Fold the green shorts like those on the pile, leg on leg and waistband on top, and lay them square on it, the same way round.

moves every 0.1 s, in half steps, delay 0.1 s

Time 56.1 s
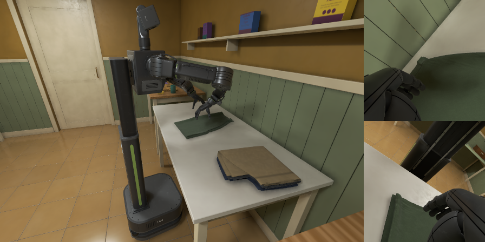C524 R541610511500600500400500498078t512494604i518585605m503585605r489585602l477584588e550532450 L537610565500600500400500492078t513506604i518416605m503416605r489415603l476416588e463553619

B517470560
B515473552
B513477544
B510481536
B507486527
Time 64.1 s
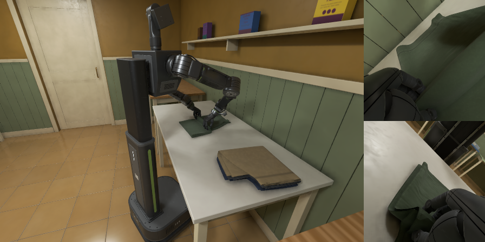C524 R552638527498600500405498469003t515533603i522549605m503549605r489547603l477546592e573549480 L535638575502600501406502466004t516467603i523450605m504450604r490452603l477453592e451567601

Rt504529483i499478490m501490496l500498499
hold
hold
R499500497 L498498499
R500492496 L498492499
R499484497 L498484499t502470483i494518492
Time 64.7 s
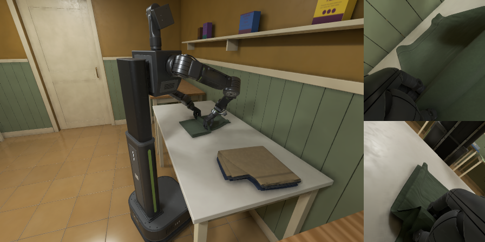C524 R552638526498600500405498468003t514533603i518550606m504548605r489546603l477544592e573549479 L535638575502600501406502466004t516467603i523450605m504450604r490452603l477454592e451567601

R499478497t504530483r501496499 L498478499r500504499
R497472496m500490495 L496472498
R499468497 L496468498i494519492
R498466499i498478490 L498466499m500510496l500501500
R498466499l500499500 L500466500
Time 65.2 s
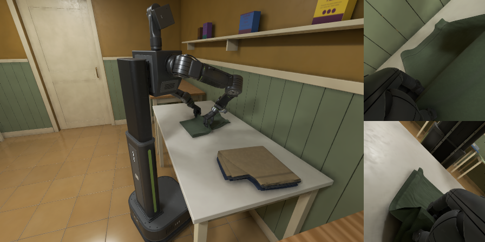C524 R553633526498600500405498468003t514533603i518550606m503548605r489545604l477544592e575546477 L535633575502600501406502466003t515466603i517449606m504451604r489454603l477454592e450565602

R498466499 L500464500i502522491e504480514
R499464497t504531482m501490495 L498464499
R499464497e508476493 L498466499
R499466497e507478499 L498466499t502470483m500510496r500502499
R498470499 L498470499i501522490
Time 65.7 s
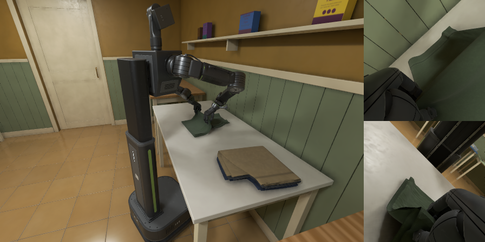C524 R553625526498600500405498468003t514533603i517550606m504548605r489545603l477544592e577542475 L535625575502600501406502466003t516466603i515449606m504451605r489455603l477455592e450561605

R498472499 L498472499l500501500
R498476499 L498476499t502470482r500502500
R498480499 L498480499i499523490
L498486499
R498492499
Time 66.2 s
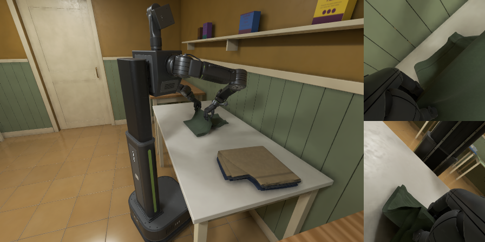C524 R553620526498600500405498468003t514534603i517550606m504548605r489545603l477544592e578538474 L535619575501600501406502466002t517465603i518449606m504451605r489456603l477456592e450559606

Lm500511495r501502499l500501500
Lt500469481
hold
R499498497
R499490497 L498490499
R498480499 L498480499
R498474499e504482500 L498474499
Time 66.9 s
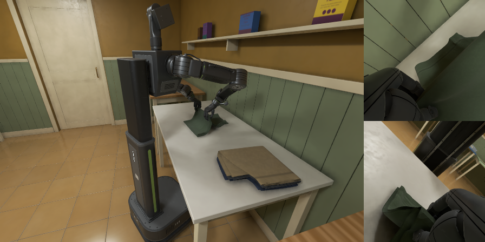C524 R553619526498600499405498468003t514534603i517550606m504548605r489545603l477544592e578537474 L535619575501600501406502466002t518466603i519449606m504452605r490456603l477457592e450558607

R498472499e504478505 L498472499
R498470499e505470503 L498470499
R497468496e504474505 L498468499
R499466497e504474500 L498466499
R499466497 L497464496
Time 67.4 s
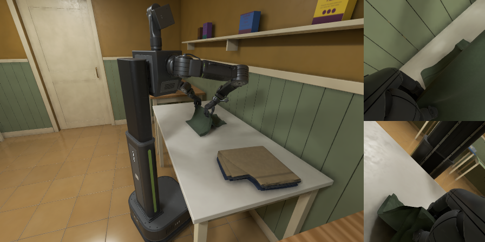C524 R553612526498600500405498468003t514534603i517550606m504548605r489544603l477544592e579532473 L535613575501600501406502466002t518466603i519449606m504452605r490456603l477457592e450556608

R498464499 L497464496
R498462499 L498464499
R496462498e503472499 L498462499
R498460499e503462504 L498460499
R498458499e502462505 L498458499
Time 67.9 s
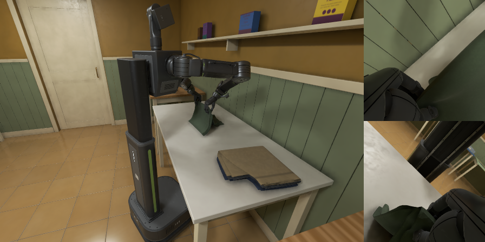C524 R553605526498600500405498469003t514534603i517550606m504548605r489544603l477544592e580527472 L535605575502600501406502466002t518466603i519449606m504452605r490456603l477457592e450553610

R498458499 L498458499
R499456497 L498456499
R499454497 L499454497
R499452497 L500452500500502500500e509472509
R498452499e499466497 L501452498e508470511
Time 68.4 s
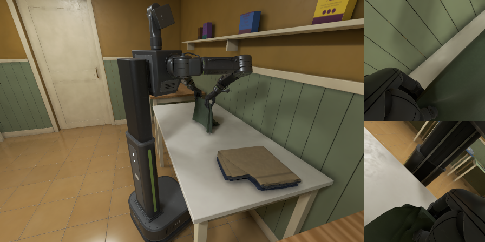C524 R553595526498600500405498469003t514534603i517550606m504548605r489544603l477544592e581520471 L535595575502600501406502466002t518466603i519449606m504452605r490456603l477457592e450548611

R498452499500502500500e497456501 L502452501e509462512
R499452497e498458499 L503452499e514454512
R499454497500502500500 L503454499500502500500e517446511
R499456497 L504454497e514444512
R502458496500504500500 L507456499500504500500e511456508
